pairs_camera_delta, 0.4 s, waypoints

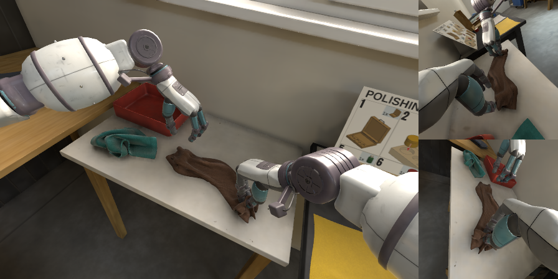R 101 162 549, -9 75 66, -52 -60 61, 0, tips 21 45 153, 29 64 155, 6 63 154. L -82 -22 625, -8 73 67, -95 -26 17, 42, tips 21 -27 153, 30 -89 155, 6 -90 154. Base. Camera 514, 11 -73 -68

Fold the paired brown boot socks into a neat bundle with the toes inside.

R: position x=-29 y=-62 z=+8 rotation rx=-8.9 ry=-2.6 rz=-9.8 thumb thumb_x=+5 thumb_y=+32 thumb_z=-14 index index_x=+0 index_y=-22 index_z=-10 middle middle_x=+1 middle_y=-9 middle_z=-4 | L: position x=-1 y=+0 z=+0 rotation rx=-0.1 ry=+0.0 rz=+0.0 grip=+1 thumb thumb_x=+0 thumb_y=+0 thumb_z=+0 index index_x=+0 index_y=+0 index_z=+0 middle middle_x=+0 middle_y=+0 middle_z=+0 | base forward=+0 left=+0 turn_left=+0.0
